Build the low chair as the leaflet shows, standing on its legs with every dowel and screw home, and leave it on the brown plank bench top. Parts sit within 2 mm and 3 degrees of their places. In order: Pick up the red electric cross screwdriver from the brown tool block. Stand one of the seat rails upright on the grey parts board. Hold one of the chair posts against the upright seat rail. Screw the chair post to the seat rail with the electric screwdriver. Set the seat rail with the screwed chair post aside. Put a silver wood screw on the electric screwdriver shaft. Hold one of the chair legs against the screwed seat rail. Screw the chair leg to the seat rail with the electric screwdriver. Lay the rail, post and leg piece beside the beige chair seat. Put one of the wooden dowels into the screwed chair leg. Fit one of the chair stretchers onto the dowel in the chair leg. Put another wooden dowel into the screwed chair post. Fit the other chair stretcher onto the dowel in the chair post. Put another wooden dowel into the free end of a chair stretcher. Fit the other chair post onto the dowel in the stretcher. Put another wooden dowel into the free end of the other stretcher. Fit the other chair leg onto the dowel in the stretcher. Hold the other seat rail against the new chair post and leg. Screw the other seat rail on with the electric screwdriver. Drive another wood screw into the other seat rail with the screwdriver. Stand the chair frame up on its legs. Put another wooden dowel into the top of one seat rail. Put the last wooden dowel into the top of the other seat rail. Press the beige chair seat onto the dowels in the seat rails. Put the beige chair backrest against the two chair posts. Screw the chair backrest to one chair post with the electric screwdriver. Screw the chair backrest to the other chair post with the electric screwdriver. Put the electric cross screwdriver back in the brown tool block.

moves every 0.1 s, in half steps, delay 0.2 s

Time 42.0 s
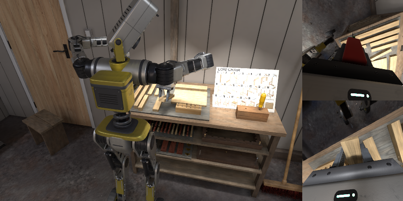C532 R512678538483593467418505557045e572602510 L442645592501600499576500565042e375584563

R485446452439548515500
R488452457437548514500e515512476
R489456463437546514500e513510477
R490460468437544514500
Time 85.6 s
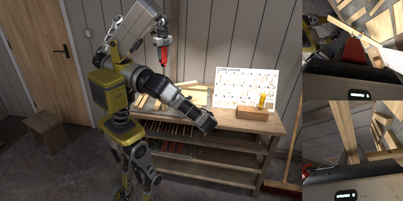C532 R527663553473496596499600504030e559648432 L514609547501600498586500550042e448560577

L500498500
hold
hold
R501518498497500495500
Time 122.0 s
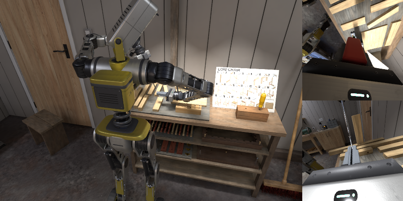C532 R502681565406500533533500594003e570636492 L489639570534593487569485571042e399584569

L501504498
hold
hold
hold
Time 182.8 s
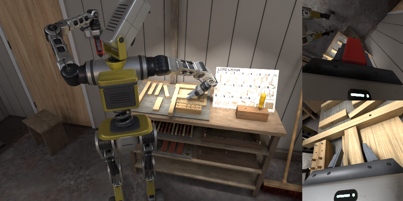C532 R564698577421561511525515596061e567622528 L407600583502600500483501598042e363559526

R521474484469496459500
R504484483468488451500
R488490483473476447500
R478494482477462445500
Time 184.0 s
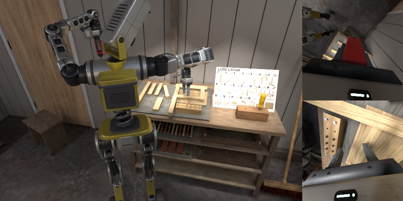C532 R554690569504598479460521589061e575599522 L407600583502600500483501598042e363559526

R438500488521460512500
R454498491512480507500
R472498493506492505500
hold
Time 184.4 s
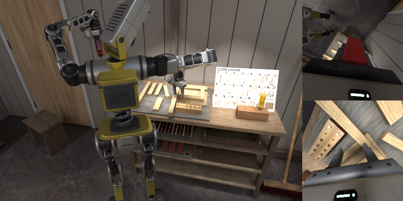C532 R540690567501600499429502570061e577600517 L407600583502600500483501598042e363559526

hold
hold
hold
R500500500 B500500498
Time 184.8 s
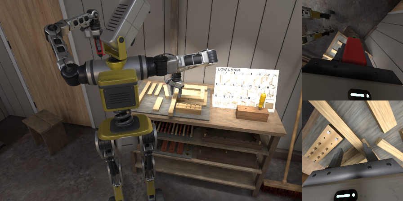C532 R538690566500600500428500569061e577600517 L407600583502600500483501598042e363559526

B500500488
B500500472
R503500500 L503498500 B500500455
R504500498 L504498501 B500500444
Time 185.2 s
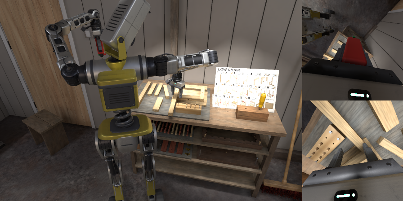C532 R541690563500600500430500572061e579600512 L411600585502600500487501599042e366559530

R503500497500502500500 B500500440
L501498498 B500500443
B500500452
R499500502 B500500467
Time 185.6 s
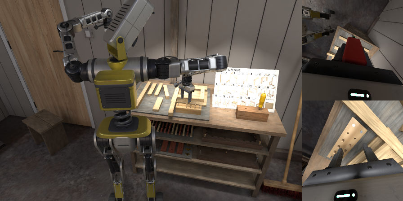C532 R558690544500600500446500584061e585600489 L435600591502600499506501600042e378559545

B500500486
R497500503 L496498499
hold
hold
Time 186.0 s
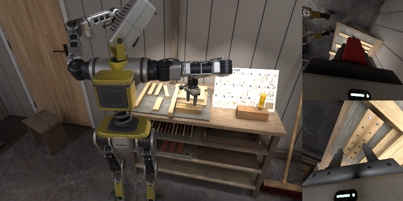C532 R561690540500600500450500587061e586600482 L440600591502600499510501599042e383559549

hold
R501502498500500500494
R501504498500500500467
R501504498
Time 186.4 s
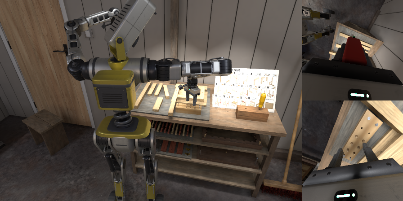C532 R561690540500600500450500587058e586600482 L440600591502600499510500599042e382559549

hold
hold
R500500500500500500493
R501502498
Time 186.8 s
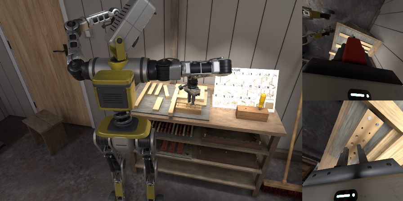C532 R561690540500600500450500587028e586600482 L440600591502600499510501599042e382559549

R501504498500498500500
hold
hold
hold
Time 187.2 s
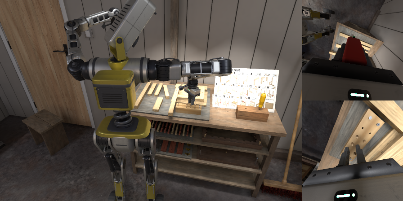C532 R562691540500600500449500586021e586600482 L440600591502600499510501599042e382559549

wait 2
R501512498
R501522498
R500526500
R500524500
R500522497
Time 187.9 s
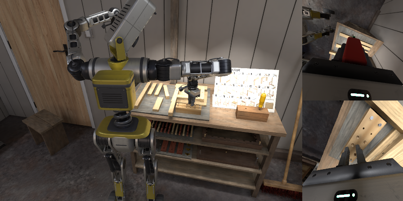C532 R562694540500600500449500586021e586601484 L440600591502600499510501599042e382559549

R501516498
R500508500
hold
hold
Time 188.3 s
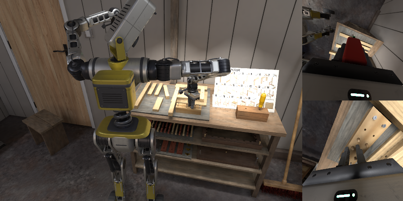C532 R562698539500600500449500586021e585601486 L440600591502600499510501599042e382559549

R500498500500500500480
hold
R500500500
hold
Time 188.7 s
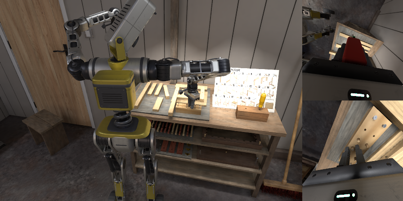C532 R562698540500600500449500586007e585601486 L440600591502600499510501599042e382559549

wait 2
R500492500
R500480500
R500468500
R500462500
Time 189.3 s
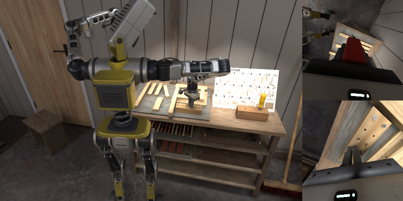C532 R562696540500600500449500586006e585601484 L440600591502600499510501599042e382559549

R500466500
R500474500
R501486498
R500494500
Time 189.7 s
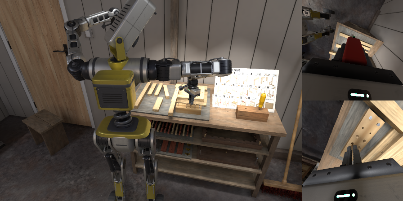C532 R562690539500600500449500586006e586600481 L440600591502600499510501599042e382559549

hold
hold
B500500501
B500500510
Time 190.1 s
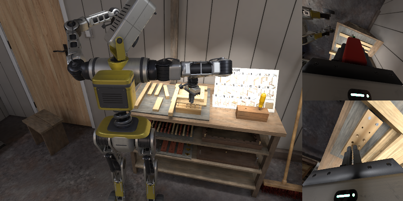C532 R562688540500600500449500586006e586600480 L440600591502600499510501599042e382559549

B500500527
L497498500 B500500544
R497500500 B500500556
R499500502 L496498499 B500500561
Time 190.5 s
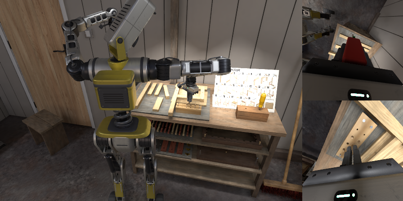C532 R556688547500600500443500582006e585600490 L431600590502600499503500600042e376559543

B500500558
R500500500 B500500549
B500500534
R501500498 L503498500 B500500516
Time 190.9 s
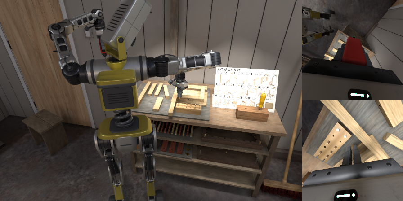C532 R540688564500600500429500571006e579600513 L409600584502600500485500599042e364559528

R503500497 L506498499
hold
hold
R500500500 L499498502
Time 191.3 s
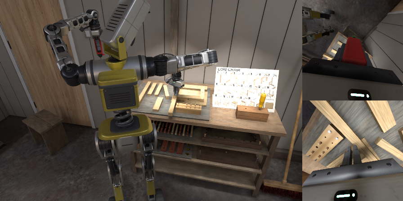C532 R538688566500600500428500569006e578600516 L407600582502600500483500598042e363559526

hold
hold
R512500504498502499500
R528500510496506499500
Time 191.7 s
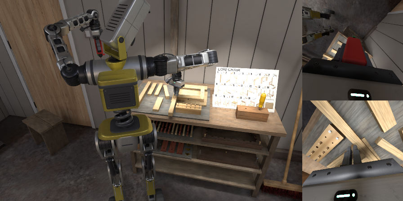C532 R538688566500600500428500569006e578600516 L407600583502600500482501598042e363559526

R551502516488516496500
R572502522480530489500
R584500527476546485500
R591500530477558484500
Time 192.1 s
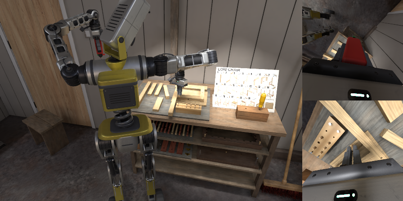C532 R549689569503600491437509577006e577600518 L407600582502600500483500598042e363559526

R596502534486566486500
R596504537500568487500
R595502541515566491500
R593502545527562496500
